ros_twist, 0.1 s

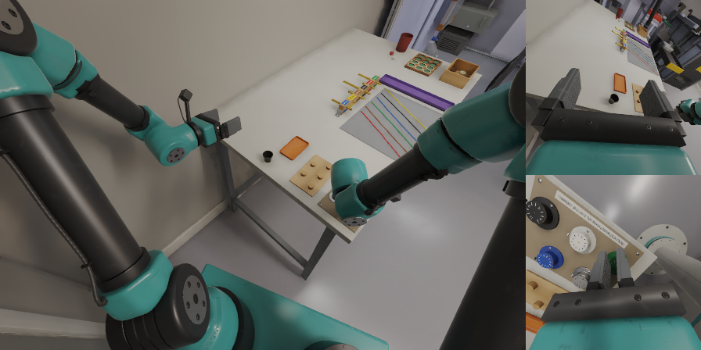R 445 -106 43, 15 -34 -93, -92 -39 -1, 13. L 502 335 206, 91 -38 -16, -33 -91 26, 94. Camera 37 27 691, 54 22 -81, 38 -93 0

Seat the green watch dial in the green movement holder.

right_twist: {linear: {x: 0.000, y: -0.001, z: 0.007}, angular: {x: 0.00, y: 0.00, z: 0.00}}
right_gripper: {position: 0.013}
left_twist: {linear: {x: 0.000, y: 0.000, z: 0.000}, angular: {x: 0.00, y: 0.00, z: 0.00}}
left_gripper: {position: 0.094}
